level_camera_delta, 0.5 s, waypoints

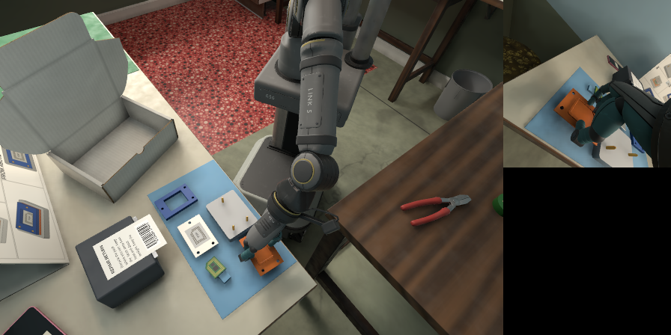R 32 580 208, 1 100 0, -84 1 -54, 21, tips 14 15 91, 14 62 92, 5 37 58. Base. Camera 604, 2 81 58, 100 -2 0

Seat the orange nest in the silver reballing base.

R445474574500493501485t500502499i500495499m500500496
